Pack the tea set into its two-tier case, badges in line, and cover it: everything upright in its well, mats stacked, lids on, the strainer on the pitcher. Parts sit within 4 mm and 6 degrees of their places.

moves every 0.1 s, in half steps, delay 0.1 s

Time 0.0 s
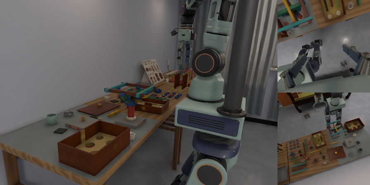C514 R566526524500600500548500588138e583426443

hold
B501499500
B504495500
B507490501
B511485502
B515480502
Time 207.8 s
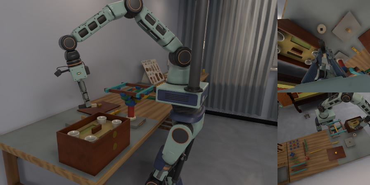C514 R446568466522597513452500588015e495457498

R546490429500464500500
R550492431501464498500
R554494431501464498500
R557502430498464499500
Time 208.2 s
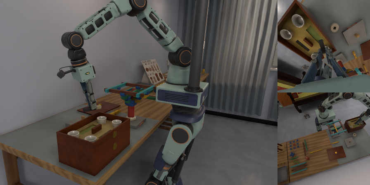C514 R456566450518596519430499571015e499456490

R558508431498464499500
R555520438500466500500e509508469
R549532446500472500500
R533546465498482499500
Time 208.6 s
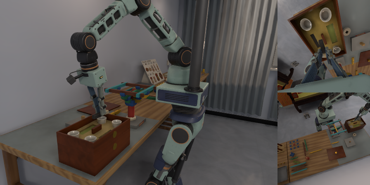C514 R469570435512596523413499549015e501457483

R520554481498490499500
R508550493498496499500
R502540496499498502500
R500520500
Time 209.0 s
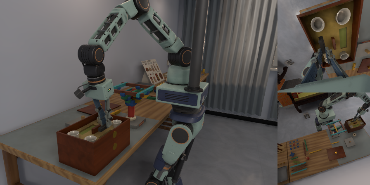C514 R472579432511597524410500544015e499462479

hold
hold
hold
R499506502495500502500
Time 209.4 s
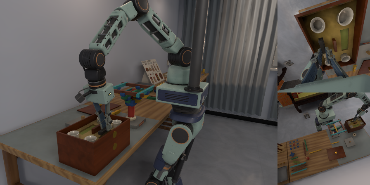C514 R472581432511597523410499544015e499462479

R501512503490500502500
R501512503492500503500
R501512503
R501508503
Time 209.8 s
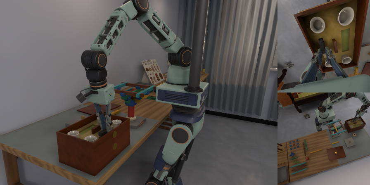C514 R472583433509598519410500544015e499460481

R501506503
R501504503503500499500
R500506500506500496500
R499510497507500495500
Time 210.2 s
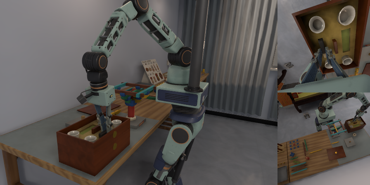C514 R472584433509598520410500544015e498462480

R499510497506500496500
hold
hold
hold
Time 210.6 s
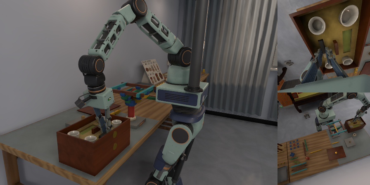C514 R472586433512597523410500544015e497464478

R498500499500500500510
R498500499500500500509
hold
hold
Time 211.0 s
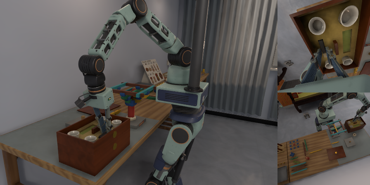C514 R472585432512597523410500544024e497465478

R499498502
R500484500
R502464501
R502448501
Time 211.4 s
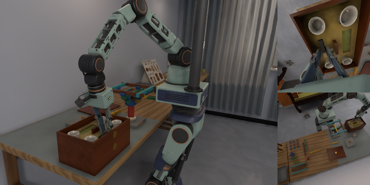C514 R472582433511597523410500544024e499462479

R500444500
R501452498
R501464498
R500482500
